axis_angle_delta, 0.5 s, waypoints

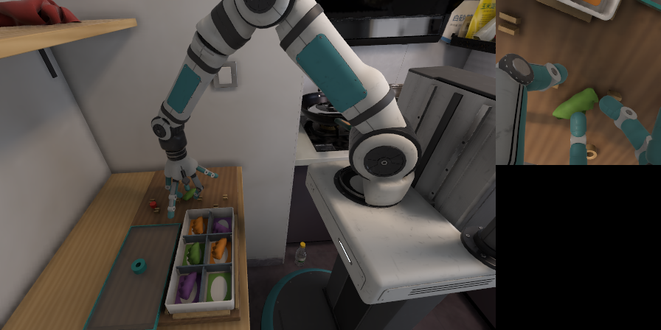R 522 -228 73, -5 4 -100, 80 -60 -7, 46, tips 0 -31 146, 112 -36 129, 18 25 147, -18 25 146, -109 -35 133. Base. Camera 366 363 598, -7 -81 -59, -99 11 -3

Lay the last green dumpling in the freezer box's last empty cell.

position: 1.6 -3.7 -0.8; rotation: -0.32 0.87 0.38 0.5; thumb: 0.0 0.0 0.0; index: 0.0 0.0 0.0; middle: 0.0 0.0 0.0; ring: 0.0 0.0 0.0; little: -0.4 -0.1 -0.4
base: 0.0 0.0 0.0
